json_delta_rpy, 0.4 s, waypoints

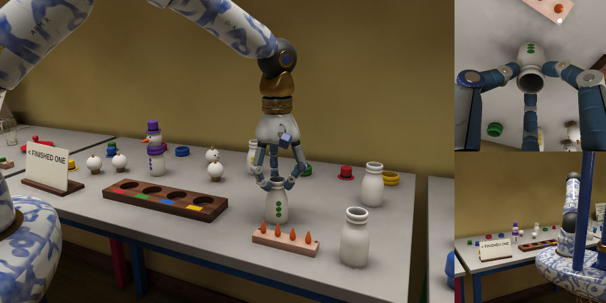R 314 -488 94, -1 -1 -100, 39 92 -1, 33, tips 0 -23 147, 22 13 146, -22 13 146. Base. Camera -381 -463 392, 94 11 -31, 10 -99 -4

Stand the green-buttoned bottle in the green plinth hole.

{"arm": {"position": {"x": 0.2, "y": -0.3, "z": 14.6}, "grip": 0.10, "thumb": {"thumb_x": 0.0, "thumb_y": 12.5, "thumb_z": -5.0}, "index": {"index_x": -14.2, "index_y": -8.9, "index_z": -6.5}, "middle": {"middle_x": 14.4, "middle_y": -8.9, "middle_z": -6.5}}}
